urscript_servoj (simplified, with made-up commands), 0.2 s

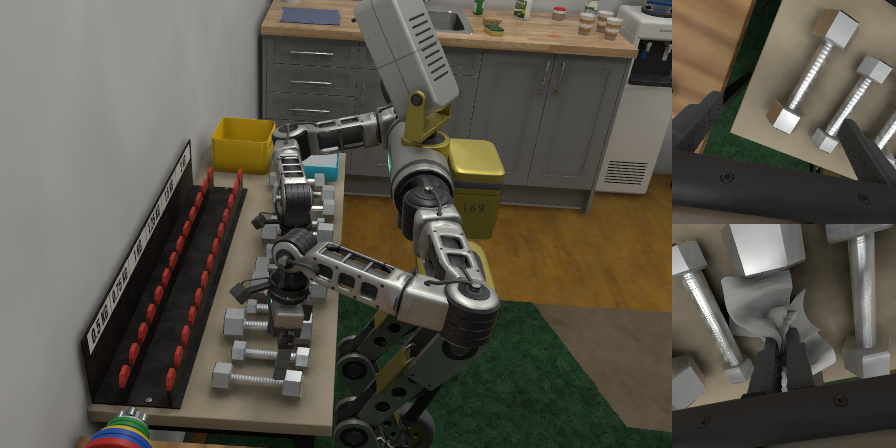R joints 79 -3 -90 99 79 -92 103, 304 99 49, 0 0 -100, -3 -100 0, 7. L joints 87 101 -81 125 89 -88 37, 311 421 129, 14 3 -99, 21 -98 0, 110. Torso joints 373. Base. Camera 223 1333 942, 0 -86 -52, -100 -3 5
right: servoj([1.3709, -0.0466, -1.5635, 1.7226, 1.3734, -1.6128, 1.7933])
right: rq_move(240)
left: servoj([1.5142, 1.7554, -1.4135, 2.1903, 1.5538, -1.5358, 0.6430])
left: rq_move(0)
set_torso([0.373])
set_base([0.000, 0.000, 0.0000])

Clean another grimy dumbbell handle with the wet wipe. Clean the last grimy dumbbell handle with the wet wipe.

right: servoj([1.3812, -0.0347, -1.5490, 1.6118, 1.3815, -1.6075, 1.6729])
left: servoj([1.5144, 1.7545, -1.4134, 2.1900, 1.5537, -1.5362, 0.6432])
set_base([0.000, 0.000, 0.0004])
